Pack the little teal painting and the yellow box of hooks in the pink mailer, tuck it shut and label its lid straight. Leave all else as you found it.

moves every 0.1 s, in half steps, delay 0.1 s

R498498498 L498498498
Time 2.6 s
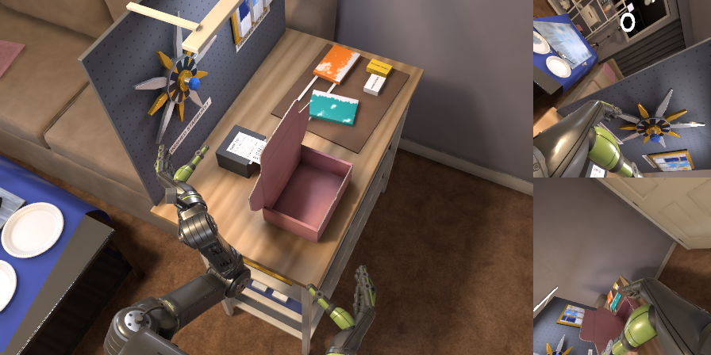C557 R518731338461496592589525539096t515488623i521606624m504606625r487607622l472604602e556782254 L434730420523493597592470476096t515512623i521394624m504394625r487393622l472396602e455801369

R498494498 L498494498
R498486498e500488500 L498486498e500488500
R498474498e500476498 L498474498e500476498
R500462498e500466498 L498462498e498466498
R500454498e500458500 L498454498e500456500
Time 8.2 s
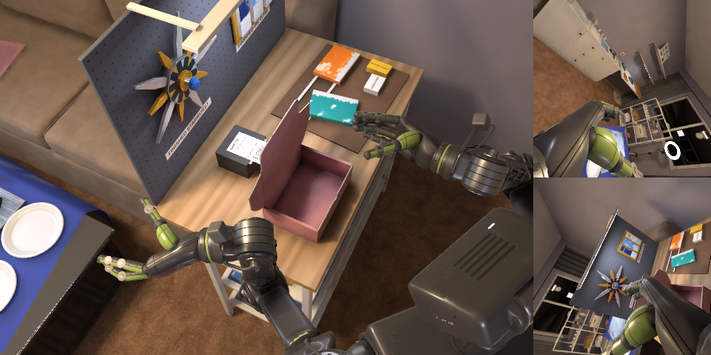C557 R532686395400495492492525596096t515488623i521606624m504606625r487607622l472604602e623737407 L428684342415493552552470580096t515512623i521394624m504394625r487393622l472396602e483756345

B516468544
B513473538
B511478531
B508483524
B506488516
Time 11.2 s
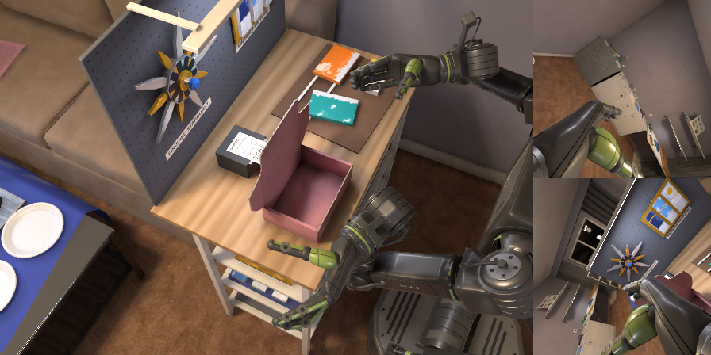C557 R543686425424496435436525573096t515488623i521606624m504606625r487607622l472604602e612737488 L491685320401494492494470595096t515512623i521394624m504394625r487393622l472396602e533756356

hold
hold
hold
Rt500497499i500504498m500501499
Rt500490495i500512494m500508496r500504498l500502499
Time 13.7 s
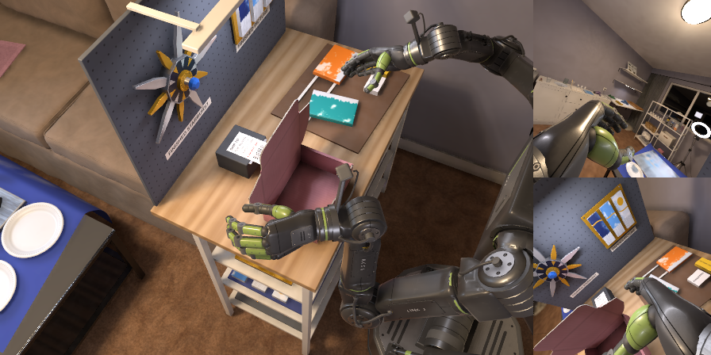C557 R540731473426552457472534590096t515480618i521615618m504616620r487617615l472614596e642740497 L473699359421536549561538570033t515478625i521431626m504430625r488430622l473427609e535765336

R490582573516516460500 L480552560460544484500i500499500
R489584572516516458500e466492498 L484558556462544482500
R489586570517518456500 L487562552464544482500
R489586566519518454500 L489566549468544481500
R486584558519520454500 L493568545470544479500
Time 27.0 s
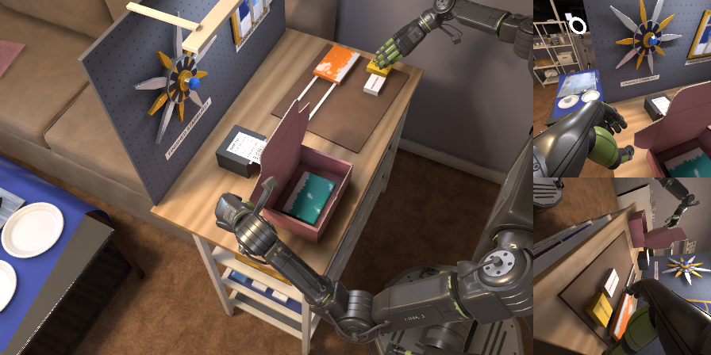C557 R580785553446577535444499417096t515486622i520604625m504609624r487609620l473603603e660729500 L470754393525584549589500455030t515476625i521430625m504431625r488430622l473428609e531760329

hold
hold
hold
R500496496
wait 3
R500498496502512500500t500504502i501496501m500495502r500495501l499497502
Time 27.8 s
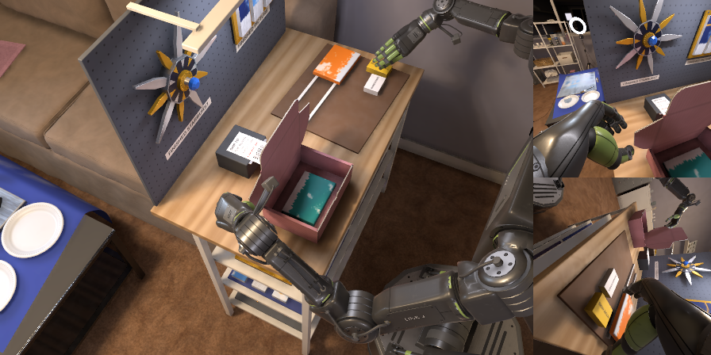C557 R580785553447577536444500417096t515486622i520604625m504609624r487609620l473604602e660729500 L470754393525584548589500455030t515476625i521430625m504431625r488430622l473428609e531760329

R495498494502526500500
R493500493502540500500t500504502m500496501
R491502491500550500500t500504501i500503499m500495500r500496500
R491502491500550500500
R491500493502546502500t500505501i500506498m500501500
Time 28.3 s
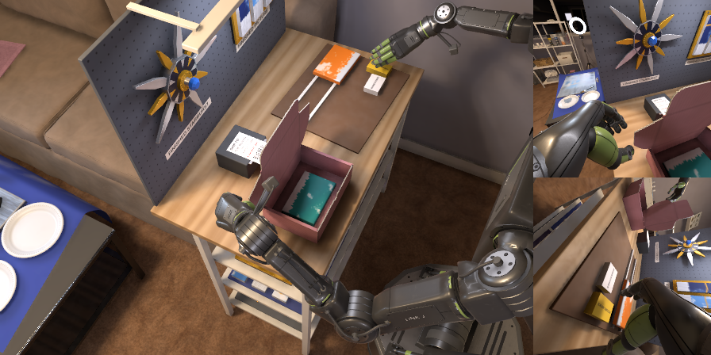C557 R579787552462577551420500439093t515491624i521596627m504602625r487602621l472601604e670725499 L470754393525584548589500455030t515476625i521430625m504431625r488430622l473428609e531760329

R491500493502542502500t500511502i500501500m500499500
R491500493500536502500t500502501i500506499m500499500
R493498495500530502500t500505501i500503499m500497500
R495498494500526500500t500509501i500499500m500496500
R493498493500526500500t500514501i500496501m500496500
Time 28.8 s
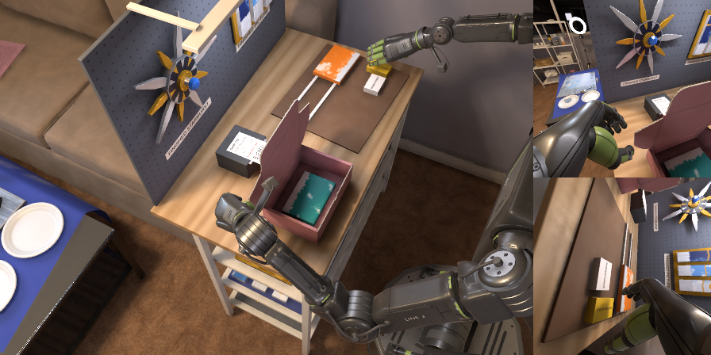C557 R577788552481577561405500470085t515499626i521598627m504600625r487601621l472601604e671722499 L470754393525584548589500455030t515476625i521430625m504431625r488430622l473428609e531760329

R493500493500528500500t500512500i500498500m500497500
R491502495500536500500t500486497i500506498m500503500
R490502497502544500500
R490500497502548502500
R488500497502556502500i500506498
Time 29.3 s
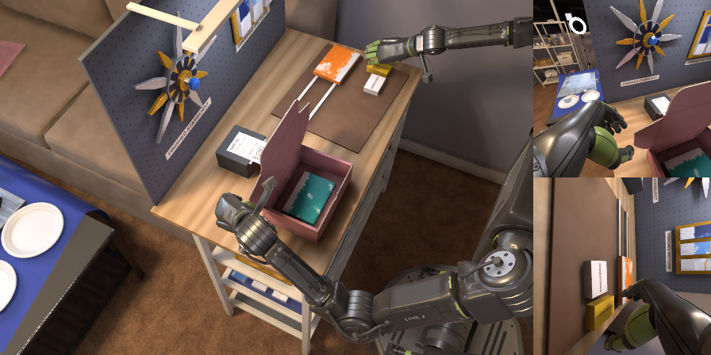C557 R576789551502577564400501502086t515496625i521595627m504600625r487601621l472601604e667726500 L470754393525584548589500455030t515476625i521430625m504431625r488430622l473428609e531760329

R488502497502562502500
R488502497502558500500
R490506499502550500500
R496518502502532500500
R505530506500516500500
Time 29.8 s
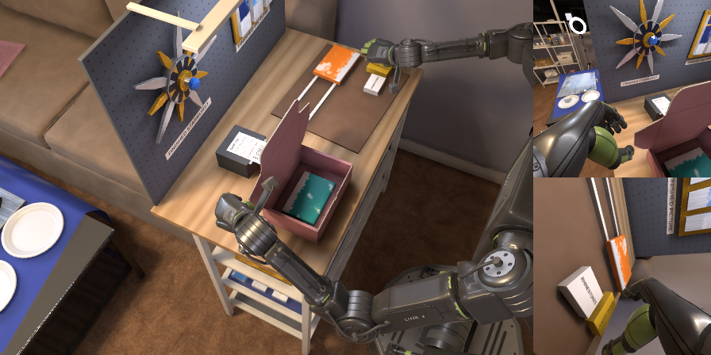C557 R573791551532577556413500550090t515493624i520596627m504600625r487601621l472601604e652734499 L470755393525584548589500455030t515476625i521430625m504431625r488430622l473428609e531760329

R509536507500506500500
R509530507
R504516504i501507498
Ri501508497
Ri501507497
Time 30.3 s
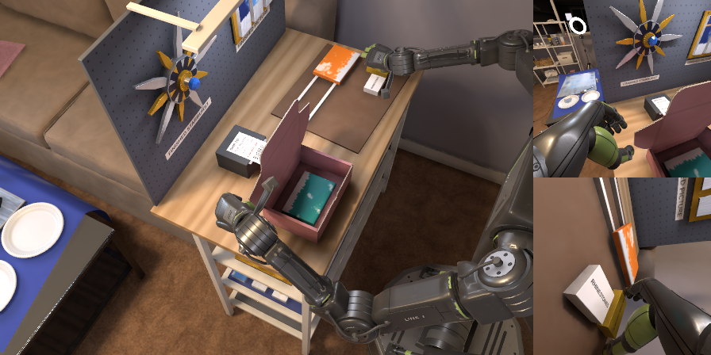C557 R575798553534577554416500554091t515493624i520599626m504600625r487601621l472601604e651737498 L470754393525584548589500455030t515476625i521430625m504431625r488430622l473428609e531760329

Ri501506497
R500498498t500507501i501504499m500495500r500494500l500496502
R496502496i500503499
R491504495t500505500m500495500r500494500l500496502
Rt500503500m500495500r500494500l500496502
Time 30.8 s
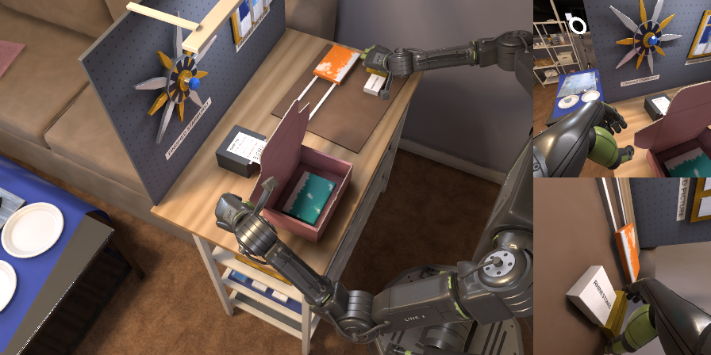C557 R574799552534577554415500553085t515500625i521604625m504595625r488595621l472597606e650738498 L470754393525584548589500455030t515476625i521430625m504431625r488430622l473428609e531760329

Rt500503500m500495500r500494500l500496502
Rt500504500m500495500r500494500l500496502
Rm500495500r500494500l501496501
Rt500499500i500498501m500500499r500499500
Rt500503500i500495501m500499499r500504500l500502499
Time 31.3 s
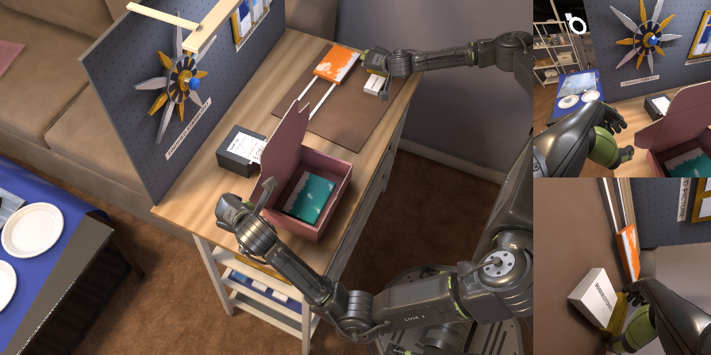C557 R573799552534577554415500553080t515502625i521604625m504590625r488586621l473587610e650738498 L470754393525584548589500455030t515476625i521430625m504431625r488430622l473428609e531760329

Rt500508501i500493502m500498500
R500488498t500511500i500493501m500497500
R500464498i500496501m500496500
R499442492500496500500i500497500m500494500r500499500l499503499
R497430470500484500500t499508500i500497500m500491500r500498500l499502499
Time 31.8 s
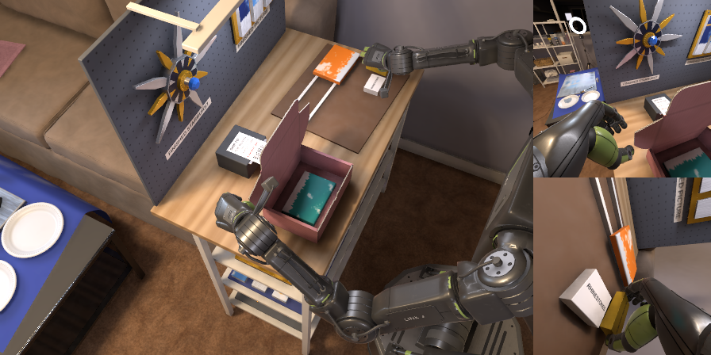C557 R573793552533577555415500552072t516506625i521595627m504592625r488591621l473588609e651735499 L470755393525584548589500455030t515476625i521430625m504431625r488430622l473428609e531760329

R490428445500468500500
R485440419500452500500t499509500
R480450402500440500500r500499500
R475456392498436500500
R468462387498438500500
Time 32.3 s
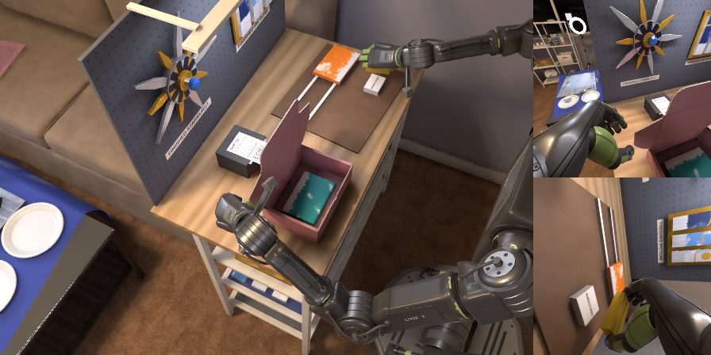C557 R568778530506576564400500510071t516506625i521593627m503591625r488588621l473587610e664727500 L470754393525584549589500455030t515476625i521430625m504431625r488430622l473428609e531760329

R458474384500446500500
R448484385500454500500e476500505
R439492384498462500500
R436496386498466500500
R436500386498466500500
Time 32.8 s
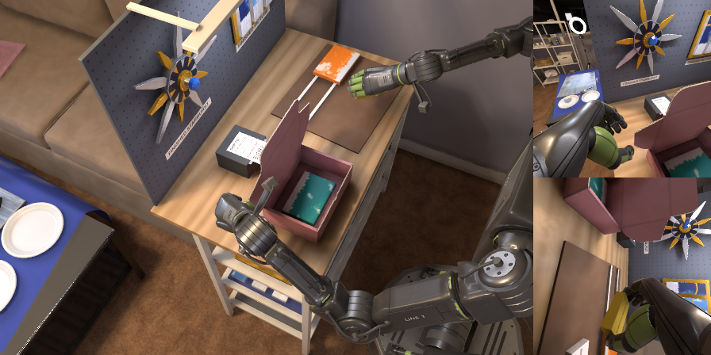C557 R552774499479576561405500468071t516506625i521593627m503591625r488588621l473587610e657729500 L470755393525584548589500455030t515476625i521430625m504431625r488430622l473428609e531760329

R438498388500468500500
R440498388500468500500
R438498388498468500500e421516490
R438498390498468500500e418512487
R438498390500466502500e416512481
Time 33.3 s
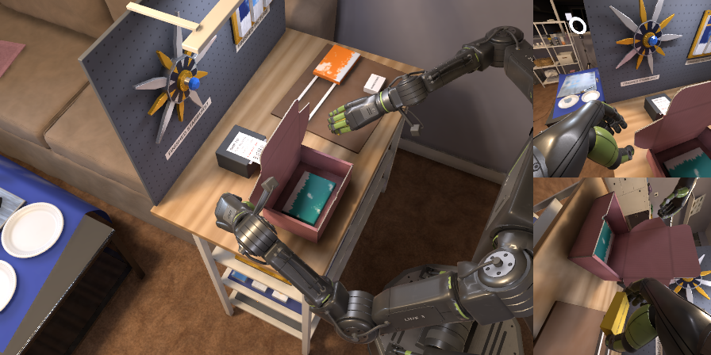C557 R535774469462577552419500441071t516506625i521593627m503591625r488588621l473587610e636734498 L470754393525584549589500455030t515476625i521430625m504431625r488430622l473428609e531760329

R438500390500466500500
R436500392498468500500
R435506394498466502500t498509500m501491499
R435518400500466502500
R437540416500466500500
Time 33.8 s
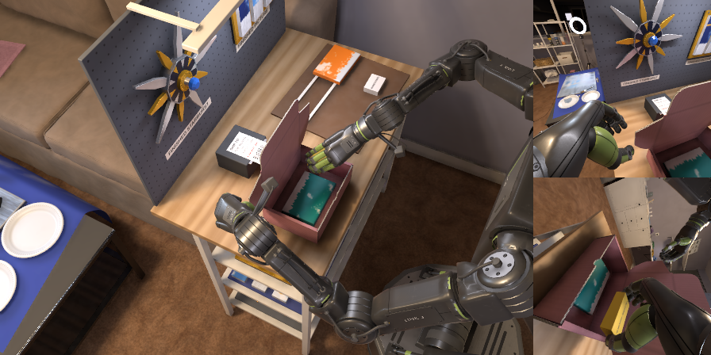C557 R516777439448577538442500419071t515506625i521593627m504591625r488588621l473587610e613737489 L469755393525584549589500455030t515476625i521430625m504431625r488430622l473428609e531761329

R447558437498472500500
R472570467498484502500
R495570490
R504556504
R506536503
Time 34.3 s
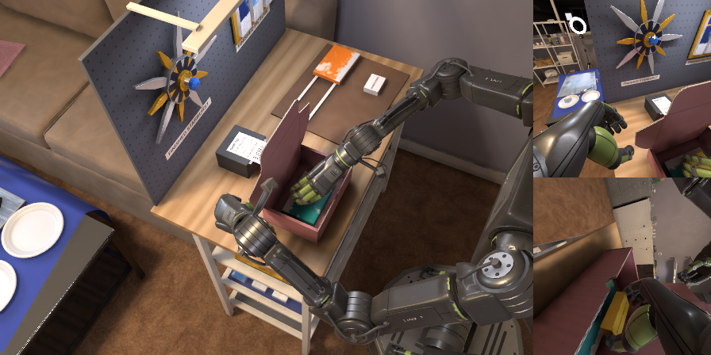C557 R508794430443577530453500412071t515506625i521593627m504591625r488588621l473587610e606745481 L469755393525584549589500455030t515476625i521430625m504431625r488430622l473428609e531761329

R504516500
R502502500
hold
hold
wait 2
R504498504
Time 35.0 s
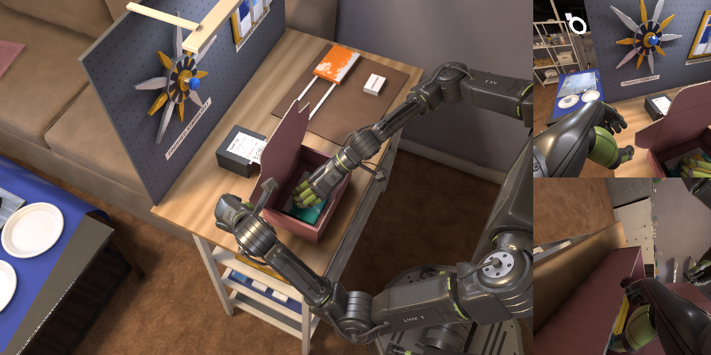C557 R508796430443577530453500412071t515506625i521593627m504591625r488588621l473588610e607746480 L469755393525584549589500455030t515476625i521430625m504431625r488430622l473428609e531761329

hold
R504498502
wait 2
R504496500t500506500m500495500l500501500
R504494500t500501500m500499500
R502492502t500498500i500502500m500501500r500502500
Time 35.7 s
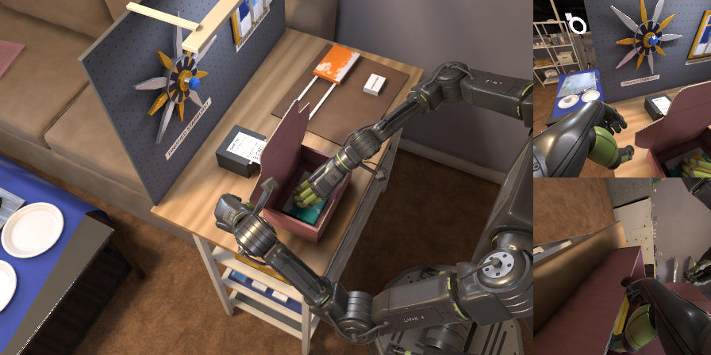C557 R509796431443577530453500412071t515506625i521593627m504591625r488588621l473588609e607746481 L469755393525584549589500455030t515476625i521430625m504431625r488430622l473428609e531761329

R502486502t500497500i500504500m500503500r500504500l500503499
R504466500t500492500i500505500m500507500r500508500l500507497e495474509
R508442499t500492500r500509500l500508497e496464515
R519424510492508497500i500499499l499507497
R533414525479520492500i500500499m500501500
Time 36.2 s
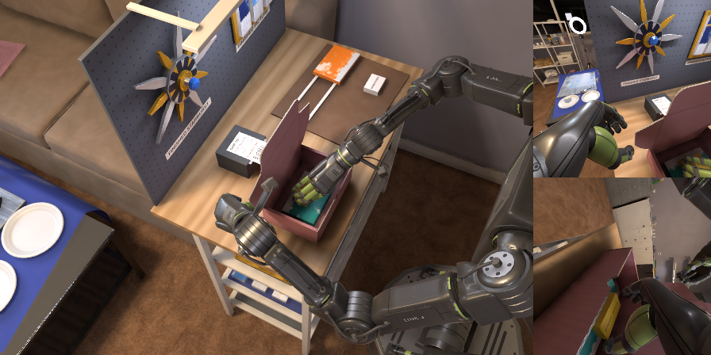C557 R510787431443577530453499412087t515496625i521599626m504598625r488598621l473595607e608740484 L469755393525584549589500455030t515476625i521430625m504431625r488430622l473428609e531761329

R547414543467532489500i500500499
R556420556461540488500
R553428565456546487500
R545436568454546485500
R530448573454546485500i500501500
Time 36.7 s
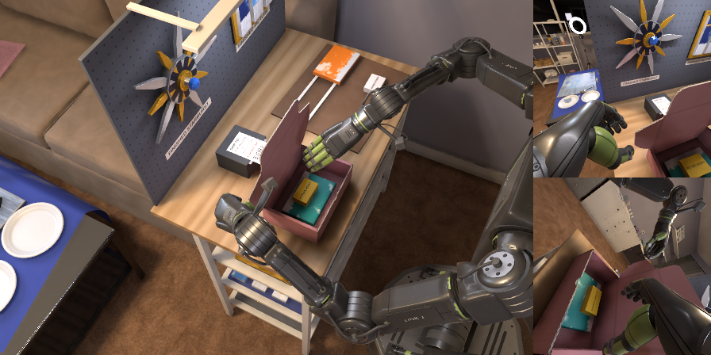C557 R523766444461590517425479437088t515496625i521598626m504599625r487599621l472596606e623734495 L470754393525584549589500455030t515476625i521430625m504431625r488430622l473428609e531761329

R516460577454546487500
R506468578456546487500
R502472578456546487500e523486510
R502472580456546487500e523484510
R504472580454546485500
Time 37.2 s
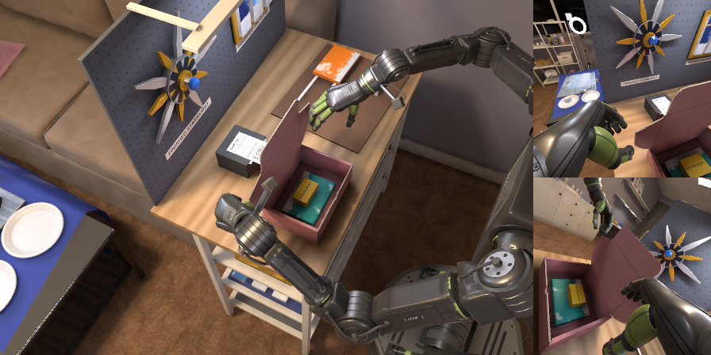C557 R526757464475596490405474486088t515496625i521599626m504599625r488599621l472596606e633731498 L469754393525584549589500455030t515476625i521430625m504431625r488430622l473428609e531760329

R502474578456546487500
R494478573456546487500
R472490559458544486500
R448500542463540488500
R444506524471530491500
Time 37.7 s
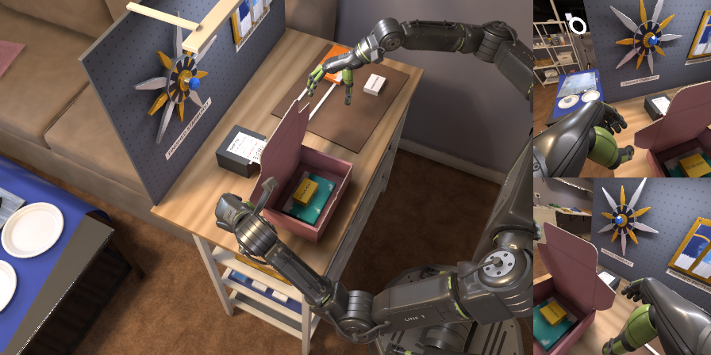C557 R522752482477589460406491534088t515496625i521599626m504599625r487599621l472596606e629730498 L470754393525584548589500455030t515476625i521430625m504431625r488430622l473428609e531760329

R457506513479520494500
R478502504490512497500
hold
hold
R504498500
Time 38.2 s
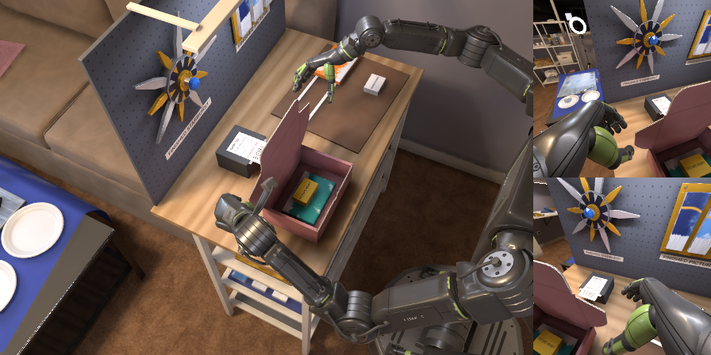C557 R514753484475584451412501547088t515496625i521599626m504599625r488599621l472596606e624730496 L470754393525584549589500455030t515476625i521430625m504431625r488430622l473428609e531760329

hold
hold
R500498498
R500498496
hold
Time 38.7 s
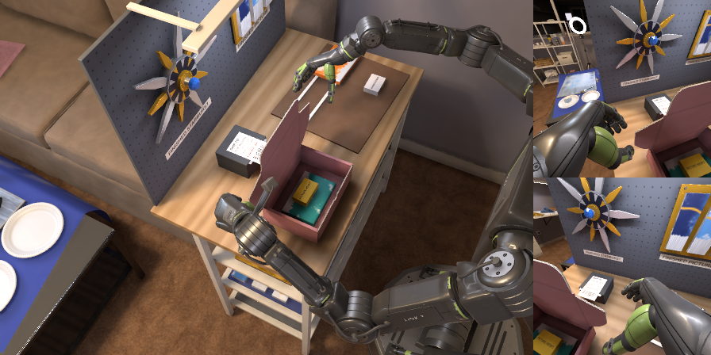C557 R514753484475584452412500547088t515496625i521599626m504599625r488599621l472596606e623730495 L470755393525584549589500455030t515476625i521430625m504431625r488430622l473428609e531760329

R502498498
hold
hold
R500502480500500502500t500511500i500489500m500488500r500487500l500489503 L503512512t500496500i500502500m500501500r500505500l500506500
R498506462l500488503 L507526525500502500500t501484496i500508498m500504499
R491508457502500502500t500509500i500490500m500488500r500488500l500487501 L514526533t500495499i500502500m500501500
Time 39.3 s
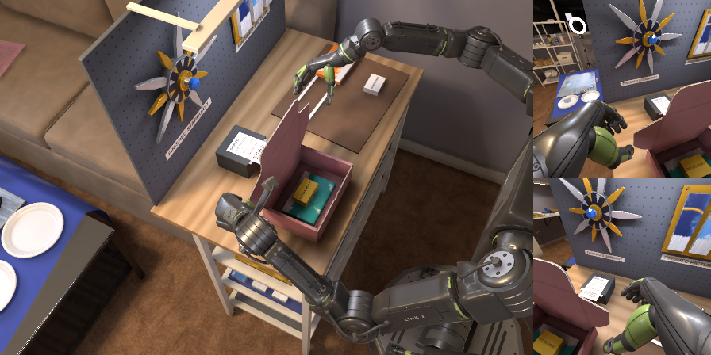C557 R514754480474584452412499547070t515504625i521590626m504589625r488589621l473585610e623731495 L470757396525584548589500454022t516470624i521434625m504432625r488434622l472432609e532762330

R486508461t500509500i500490500m500488500r500488500l499494499e483500494 L518514536t501485495i500508498m500505498
R484508461t500509500i500489500m500488500r500488500l499496498 L520508536t499505502i500500501m500502501
R484506465t500508500i500489500m500488500r500488500l500492499 L519506532t500496499i500503499m500502499
R492502479t500509500i500488500m500488500r500488500l500489500 L514504519t499508503i500497501m500498501
Rt500510500i500488500m500493500r500495500l500495500 Li500498501m500500501
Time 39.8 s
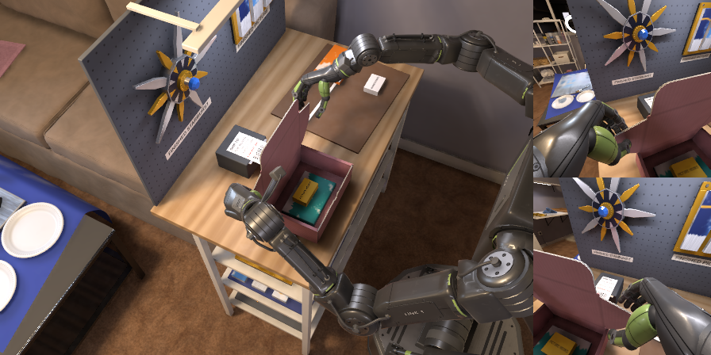C557 R510756471474584453412499547040t515517625i521573626m504571626r488570622l472572609e619732493 L474761404525584548589500454013t515465623i521438624m504435624r488435622l472433609e534764334

R502498498t500511500i500493500m500494500r500495500l500495500 Lm500500501
Rt500504499i500496499m500497499r500497500 L502496500m500501500
Rt501516495i500490497m500492498r500495500l500495500 Lt500499500i500502500m500502500r500501500l500502500
R504498498500502500500t500506500i500494500m500495500r500495500l500495500 L502496498500496500500t500494500i500506500m500505500r500505500l500506500
R506496497500508500500t499501501i500498501m500496501r500495500l500495500 L504496496500492500500m500505500r500505500
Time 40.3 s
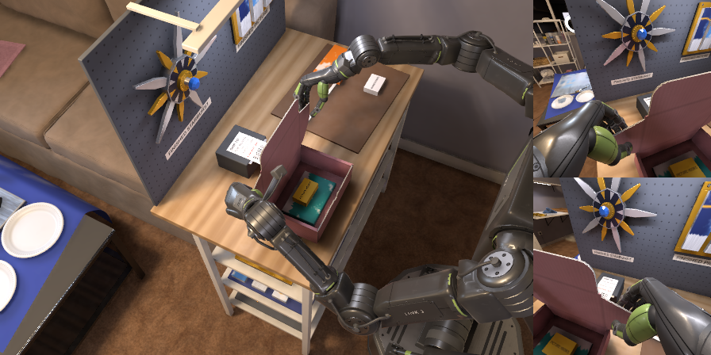C557 R510756471473584453412499547012t516534623i521559624m504561624r488563622l472564609e619732493 L474761404525584548589500455015t515468625i521438626m504437626r488437622l472436609e534764334

R508496495500512500500t499499502i500498501m500497501r500495500l500495500 L508498495500488500500t500495500i500506500m500506500r500505500l500506500
R507496493500514502500t500503500i500495500m500495500r500495500l500495500 L508498495500486500500t500495500i500506500m500506500r500505500l500506500
R508498495500512500500t500505500i500495500m500494500r500495500l500494500 L508498497502486500500t500495500i500506500m500506500r500505500l500506500
R508500495500512500500t500505500i500495500m500494500r500495500l501494500 L508498497502488500500t500495500i500506500m500506500r500505500l500505500
R507498493500516500500t500505500i500494500m500494500r500495500l501495500 L510498497500484500500t501494498i500504499m500502499r500508500l500505500
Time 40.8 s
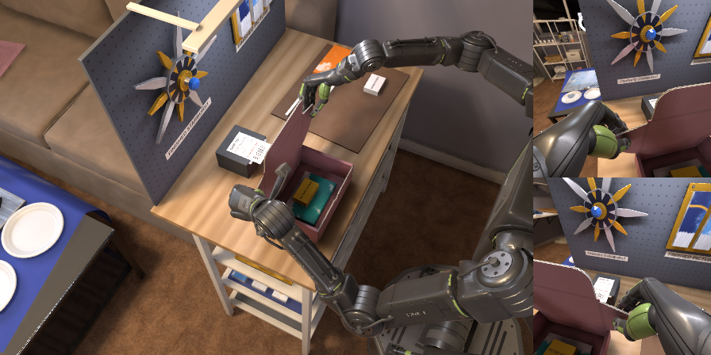C557 R511756470468584456418498557004t515536624i521555626m504554626r487556622l472556609e621733494 L475761404519584552594500466001t515462625i521447626m504445626r487444622l472446610e536767334

R509498491500522500500t500505500r500495500 L514498497500480500500t502483493i499508496m500504497r500503499
R513498487500530500500t500506498i500497498m500498498r500498499l500495500 L518498496500470498500t503473487i499512494m500506496r501505498
R516500480498542500500t502517494i499493496m501496497r501496498 L524498497500458498500t504471486i499512494r501506497
R517498474498552500500t503526488i499488494m501493496r501495498e474508487 L530498501500448500500i499513494m501508496r501506497l500501500
R517498466500558500500t504527488i499487494m501491496r501495498e457506478 L535496504500440500500t504473487
